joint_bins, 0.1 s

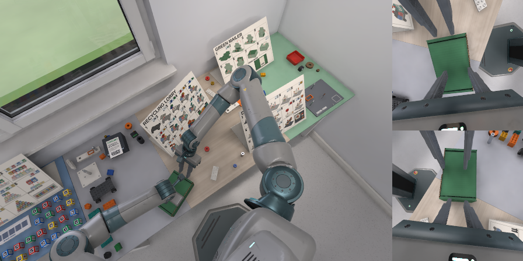R joints 83 53 -120 121 77 -38 -17, 447 -180 99, -2 44 -90, 100 -7 -6, 39. L joints 85 5 -116 114 69 -69 23, 427 -52 108, 7 -2 -100, -100 3 -7, 63. Torso joints 737. Base. Camera 181 -47 1197, 29 -31 -91, -84 -54 -8

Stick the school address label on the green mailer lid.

126 129 131 123 146 130 134 62 132 131 126 124 119 134 118 115 128 128 128 128
